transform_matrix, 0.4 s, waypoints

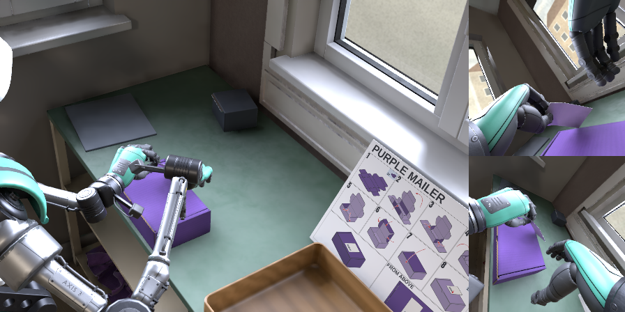R 496 -136 170, 5 6 -100, 64 76 8, 86, tips 15 -4 124, 21 98 125, 4 97 125, -12 98 122, -28 98 106. L 496 26 160, 75 36 -56, -47 -30 -83, 0, tips 15 -42 123, 21 -53 125, 4 -52 125, -13 -49 120, -27 -50 109. Base. Camera -32 -1057 1141, 45 64 -62, 83 -55 5
right matrix: -0.766 0.641 0.049 0.496 0.642 0.764 0.060 -0.136 0.001 0.077 -0.997 0.170; gripper: 0.086; thumb: 0.015 -0.004 0.124; index: 0.021 0.098 0.125; middle: 0.004 0.097 0.125; ring: -0.012 0.098 0.122; little: -0.028 0.098 0.106
left matrix: 0.465 -0.472 0.749 0.496 -0.883 -0.300 0.360 0.026 0.055 -0.829 -0.556 0.160; gripper: 0.000; thumb: 0.015 -0.042 0.123; index: 0.021 -0.053 0.125; middle: 0.004 -0.052 0.125; ring: -0.013 -0.049 0.120; little: -0.027 -0.050 0.109
base: 0.000 0.000 0.000

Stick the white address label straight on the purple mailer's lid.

right matrix: -0.766 0.641 0.049 0.496 0.643 0.764 0.060 -0.136 0.001 0.078 -0.997 0.170
left matrix: 0.482 -0.457 0.747 0.471 -0.874 -0.305 0.378 0.000 0.055 -0.836 -0.547 0.160; thumb: 0.016 -0.053 0.118; index: 0.020 -0.045 0.122; middle: 0.004 -0.047 0.123
